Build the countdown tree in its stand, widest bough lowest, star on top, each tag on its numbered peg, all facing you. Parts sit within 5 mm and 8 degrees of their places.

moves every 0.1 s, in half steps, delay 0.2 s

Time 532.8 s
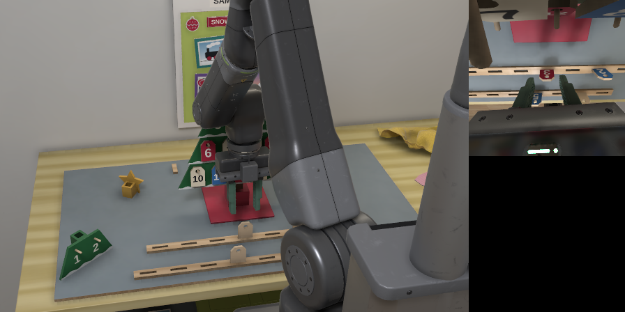C532 R506696502502599488597501524042e509557464

hold
hold
hold
R500516496
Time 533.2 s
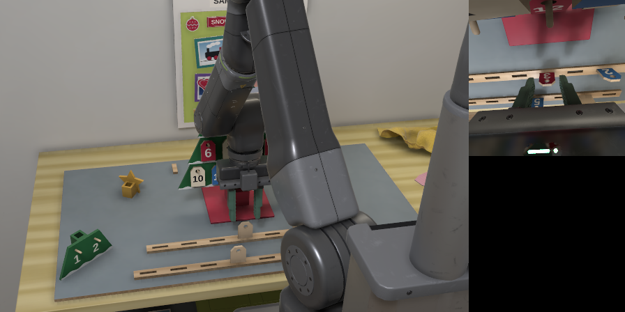C532 R506700501502599488598501520042e508559467

R501532494
R501534494500502500500
R503526495
R502514496
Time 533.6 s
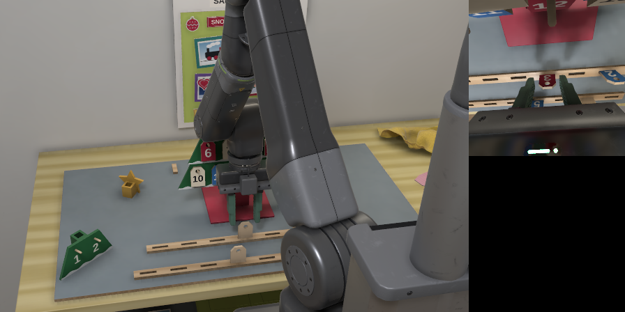C532 R506704501502599488598501521042e506561469

hold
hold
R502498496500500500460
R502498496500500500460
R501500498500500500460
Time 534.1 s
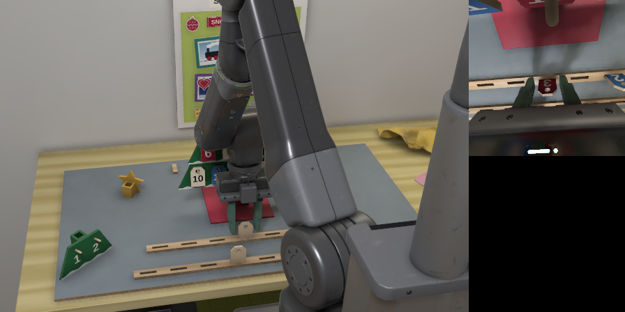C532 R506707500502599488598501520042e505563472

R501500498500500500469
hold
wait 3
R501488498500498500500
R501474498500494500500
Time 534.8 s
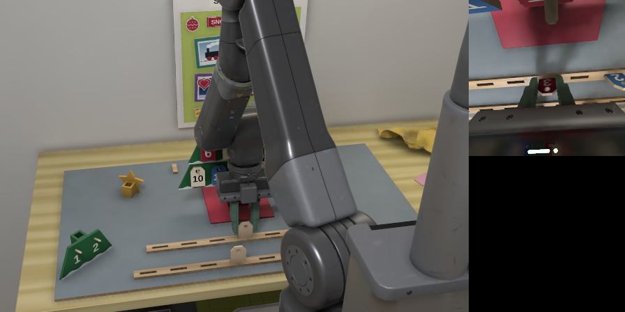C532 R506707500502599488598501520030e505563472

R501464498502476501500
R500462500502454501500
R499458502500434500500
R499452502500420500500
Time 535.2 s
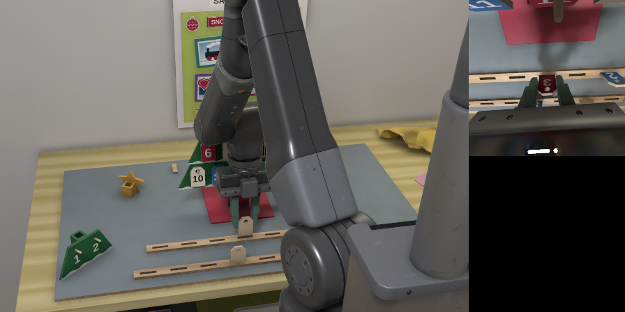C532 R506703500503599488596501527030e507560468

R499448502501416498500
R496446503503414499500
R495448506502414501500
R495448506500414500500
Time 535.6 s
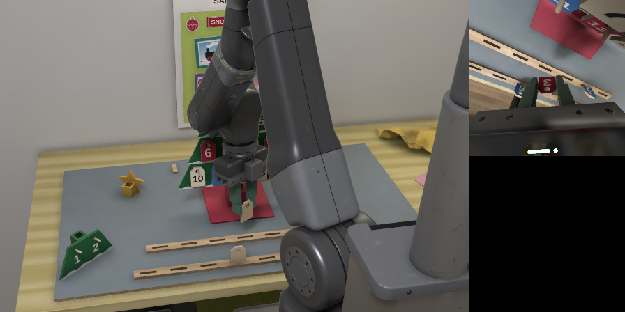C532 R506693501508599492567500574030e509555459

R492450507500414500500
R489450508500414500500
R488450510500414500500
R487450509500414500500
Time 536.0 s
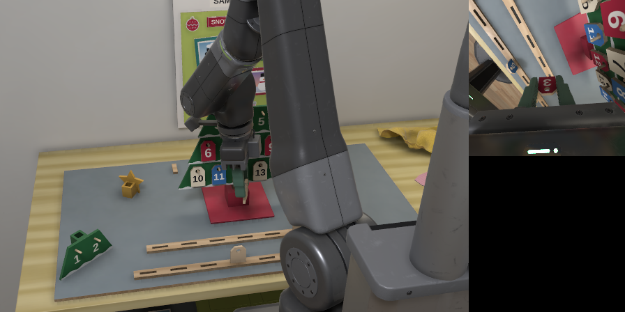C532 R504682503511599499509500600030e512550450

R486450511500414500500
R485452513500414500500
R484452514500414500500
R483454516500414500500
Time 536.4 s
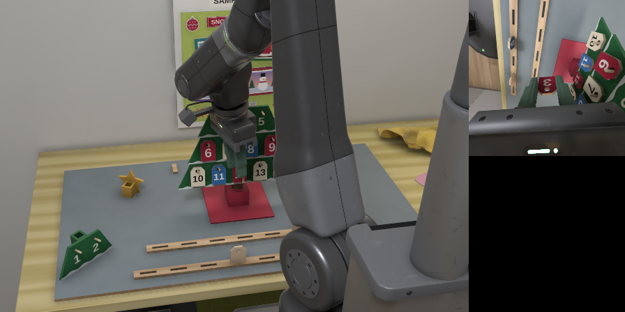C532 R501671505510599506448500585030e516546441

R482454518500414500500
R481458520500416500500
R480462526499418502500
R484470528500426500500
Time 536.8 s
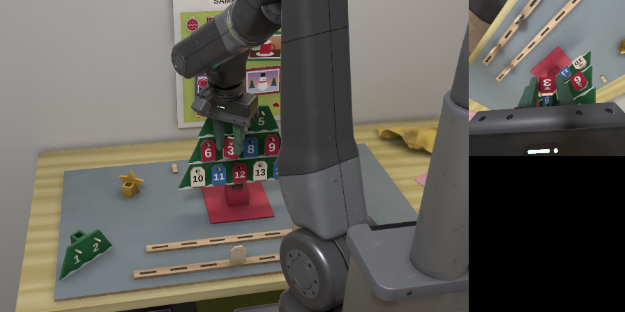C532 R497661508505599510407500537030e520544436

R488482528500448500500
R493492523500470500500
R496496518500486500500
R499498511
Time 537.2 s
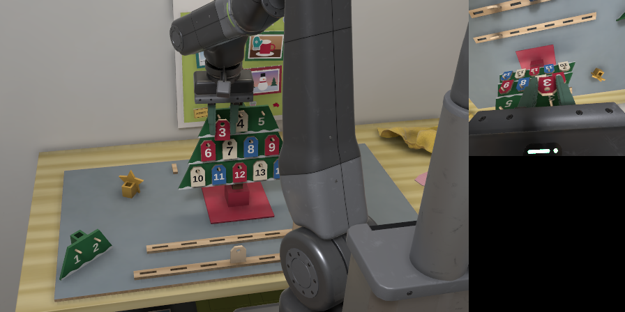C532 R494655514499599511401500486030e520544436

hold
hold
R501500498
hold
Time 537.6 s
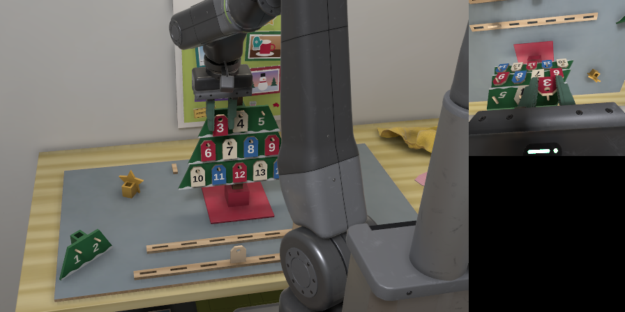C532 R493655517498599510402500480030e520545439

R500500500
R499502511
R496504522503500499500
R496504527
R496504522500500500510
R498502513500500500506
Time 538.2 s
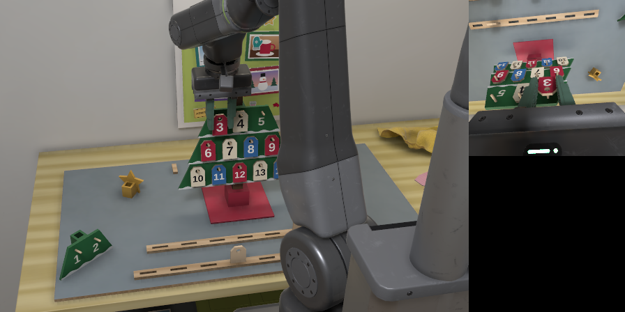C532 R492655520498599511402501480030e518545441

hold
R501500498
hold
hold
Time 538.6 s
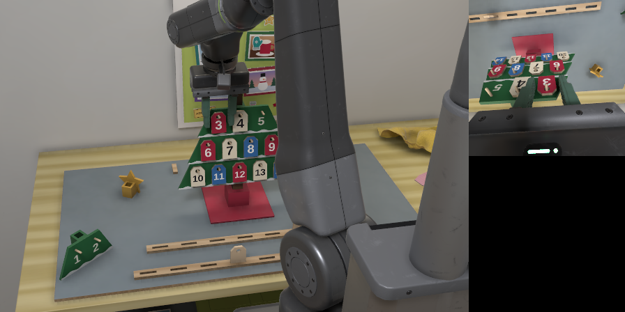C532 R492656523499599511402501480040e517546443

hold
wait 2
R504488484
R507480468
R512492448496500500500
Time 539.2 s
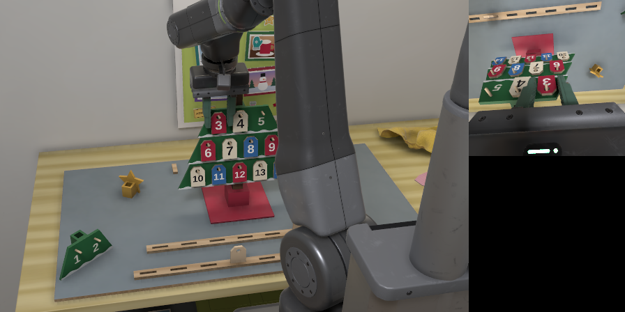C532 R492656523499599511402501480036e517546443

R517518435489500499506
R521548428487500498500
R521572421486500497500
R521584421484500496500
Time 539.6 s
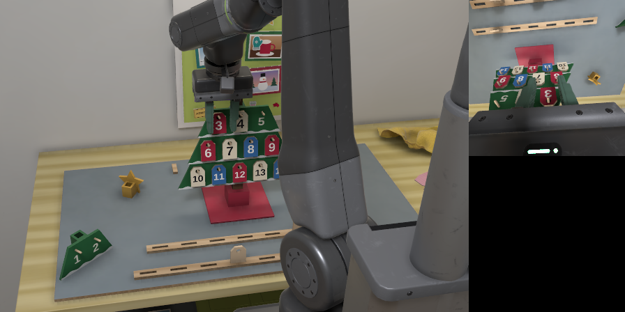C532 R494656513499600508402500480036e520544437

R520588425484498496500
R520592429485500499500
R520594434485500499500
R519594440486500497500
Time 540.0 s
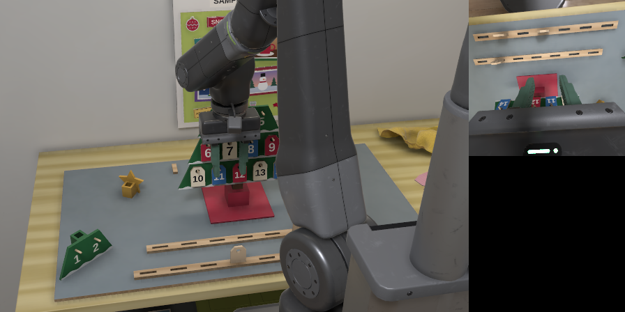C532 R498673497501600497402501480042e517545440

R513588451486500497500
R509568469
R505544485
R502524492
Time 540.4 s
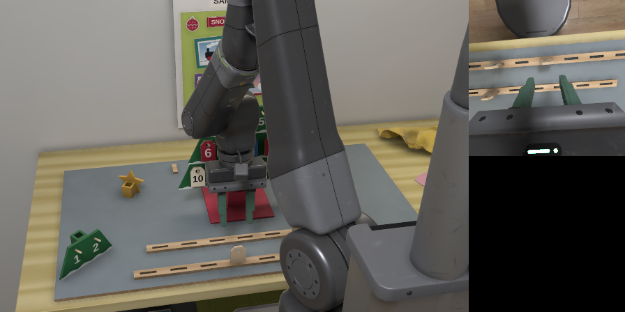C532 R502693484503599486402500480042e508552452

R502512496
hold
hold
hold
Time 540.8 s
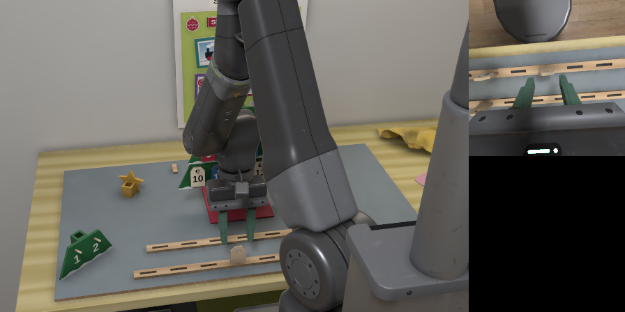C532 R502700482503599485402500480042e504555458

hold
R500516496498500499500
R501532494
R500534496
R503526495
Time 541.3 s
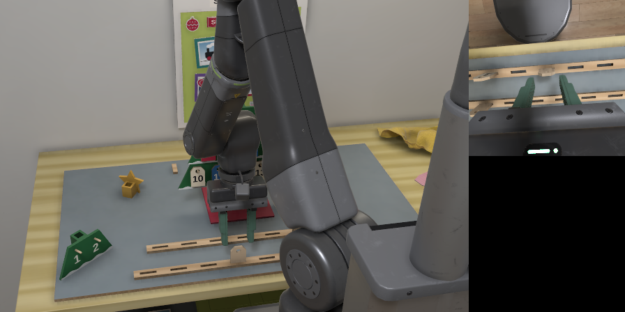C532 R502701482503599484402500480042e503556459

R503514495
hold
hold
R503500499500500500460
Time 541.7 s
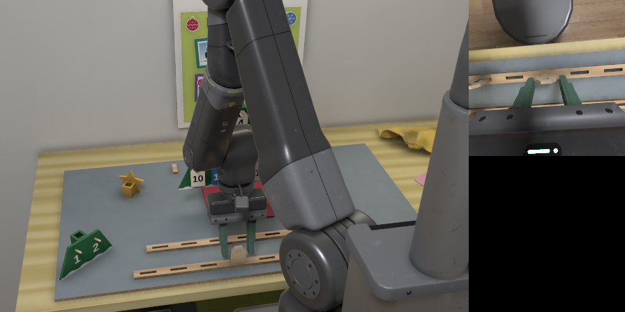C532 R502707481503599484402500480042e500560464

R500500500500500500460
R500500500500500500460
hold
R503500499500500500460
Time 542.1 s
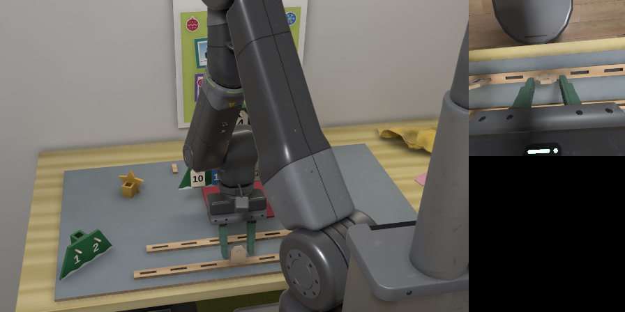C532 R502707481503599484402500480042e499560464

hold
hold
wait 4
R501486498
R501472498500506500500
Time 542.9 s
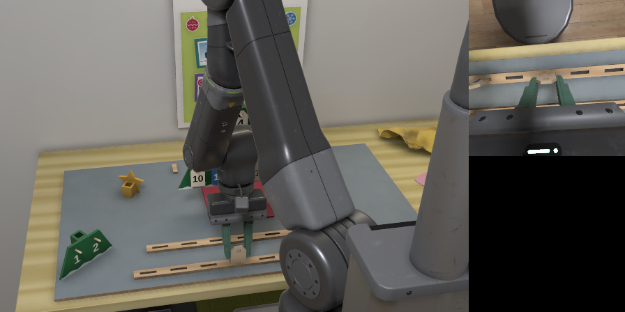C532 R502707481503599484402500480030e499561464

R502464501500524500500
R505460507500546500500
R508454515500566500500
R510448521500580500500
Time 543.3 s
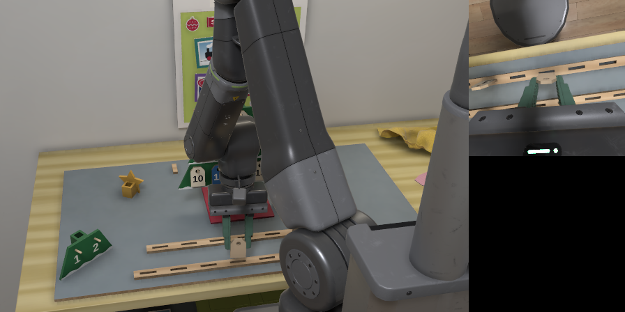C532 R502702481501599484400500492030e503557460

R512446526500584500500
R513446529500584500500
R514448530501586498500
R513450531501586498500
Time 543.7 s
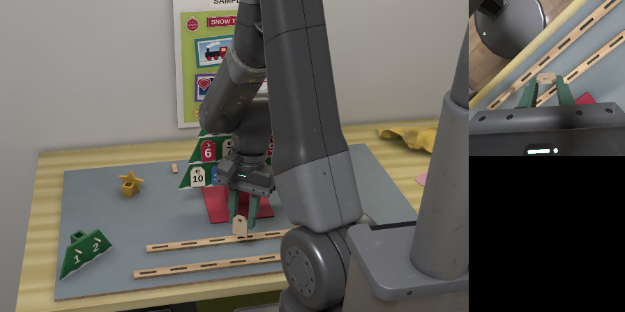C532 R504692486493599485409500542030e513551453

R515450532500586500500
R516450535500586500500
R516452535500586500500
R515452537501586498500
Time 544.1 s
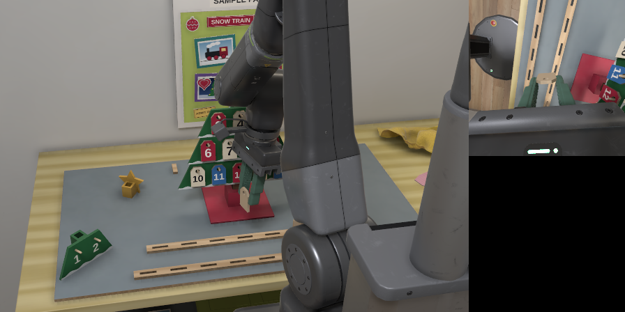C532 R508680494485599493459500591030e521546445

R516452539501586498500
R516454539500586500500
R517456538500586500500
R518456540500586500500
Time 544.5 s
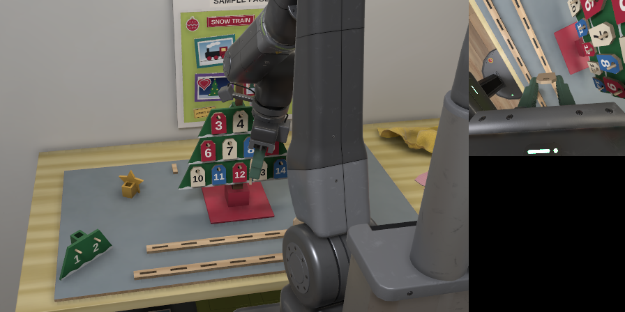C532 R511669502485599503522500598030e526544438

R517456542500586500500
R514458543498586499500
R512464544498582499500
R509472545501574498500
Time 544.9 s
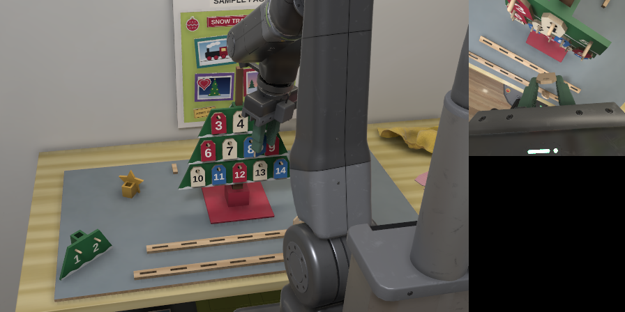C532 R515660511490599511576500565030e528543434

R504482538501552498500
R499492529500530500500
R499496520500514500500
R499498511
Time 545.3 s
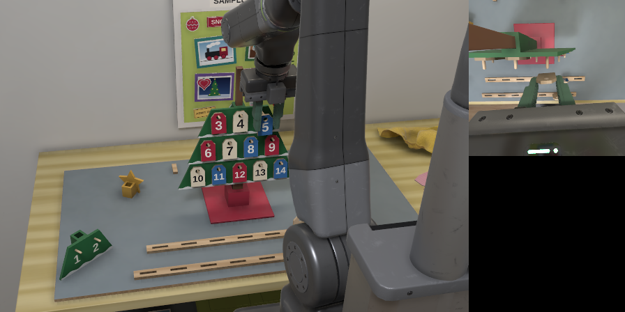C532 R516655520497599514597500524030e527543436

hold
hold
hold
R499502502501500503500
R498506508
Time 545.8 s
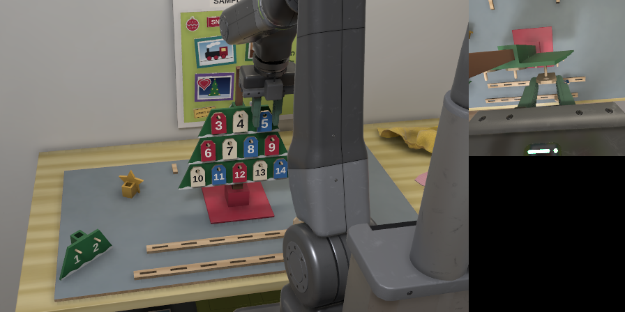C532 R516655522498599514598499520030e526544438

R497506519
R497506523
R496506521
R497504514500500500510
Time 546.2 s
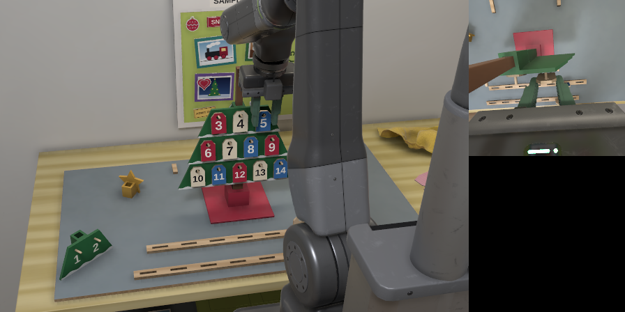C532 R515656525497599514598501520030e526544441

R499502506500500500506
hold
R497502501
hold
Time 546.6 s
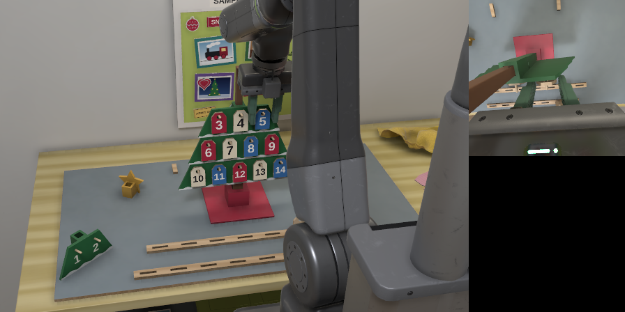C532 R515656528497599514598501520039e525545444

R501498498
hold
hold
hold
R500498496
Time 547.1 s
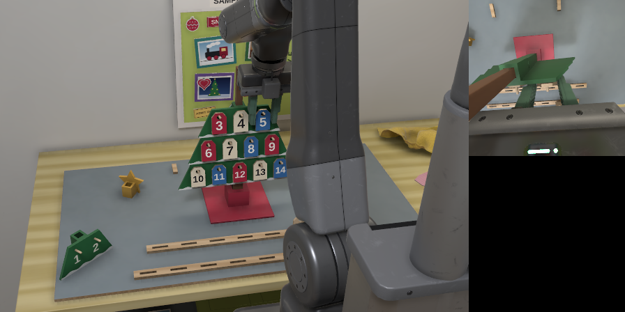C532 R515657528497599514598501520036e525546444

R502496492500498500500
R504496491501496498500
R504498493503496499500
hold
hold
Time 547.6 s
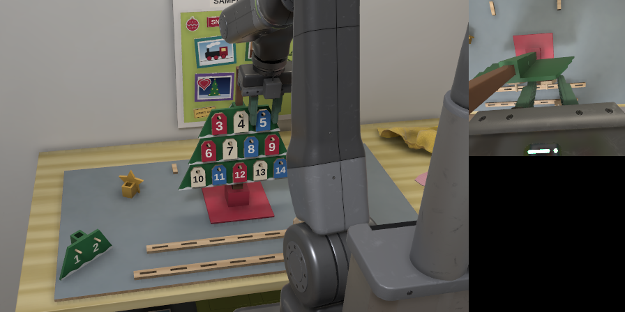C532 R515656527497599514598500522036e525545443

hold
R501498498500500500464
R502498496
hold
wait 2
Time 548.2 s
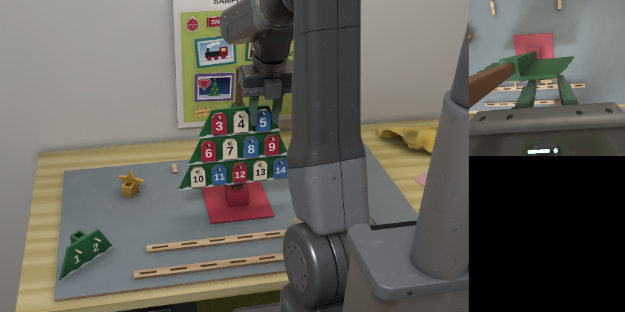C532 R515656526497599515597500523036e525545442

hold
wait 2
R499500502504500502500
R498500504507500504500
R500500504509500504500
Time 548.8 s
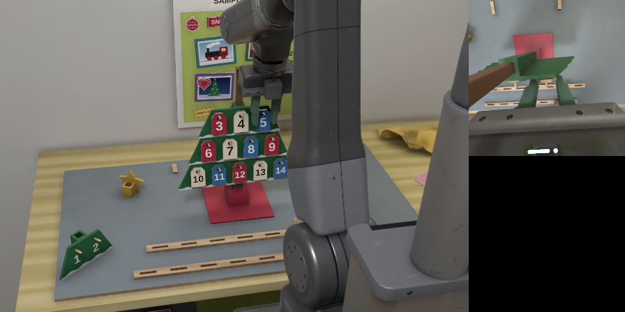C532 R515656526497599515597500523030e526545442

R500500504507500504510
R499500502504500500506
R499500502
hold
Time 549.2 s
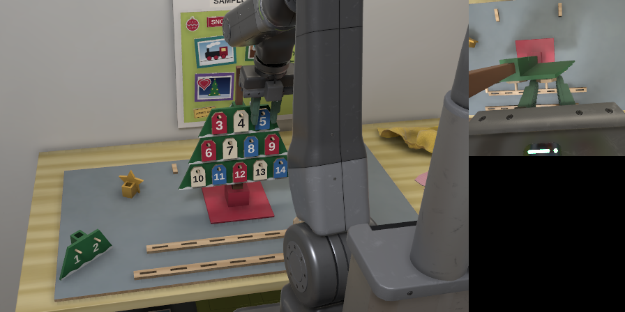C532 R515656528494598520597501523030e526545441

hold
hold
hold
hold
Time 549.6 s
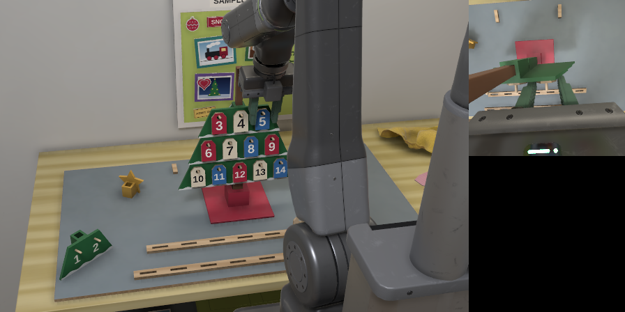C532 R515656528495598521597500523036e526545441

R503490486
R504480470499502502500
R495478448496508500500
R479486434490516497490
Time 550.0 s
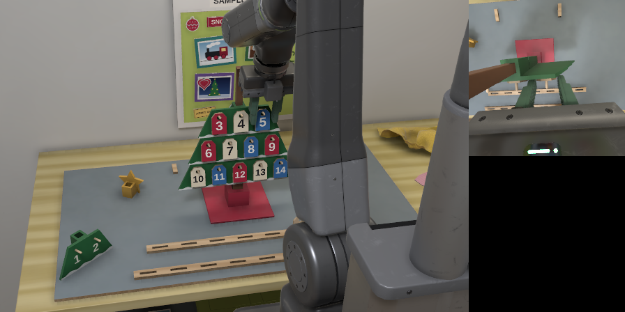C532 R515655526495598521597501522036e526544440

R453502428486524497500
R431518428483528498500
R418530432480528499500
R412536438479528501500
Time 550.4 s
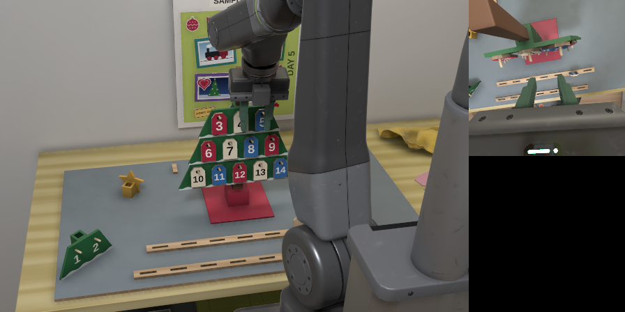C532 R508654513498599514600501509036e527542432

R408540447479528503500
R404542454480528504500
R403544461479530505500
R402544467479530505500
